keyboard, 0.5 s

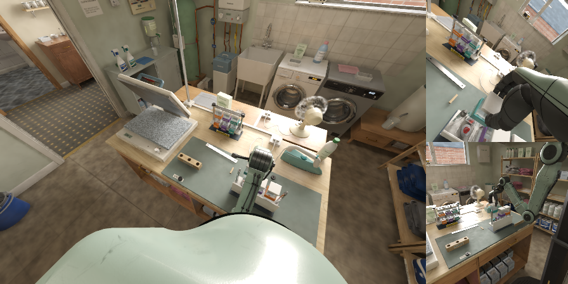R 209 668 399, 1 100 2, 49 -2 87, 50, tips 21 17 149, 31 87 150, 9 86 150, -13 52 67. Base. Camera 944, 0 78 63, 100 0 0

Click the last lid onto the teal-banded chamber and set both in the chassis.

> a19 f4 s31 x15
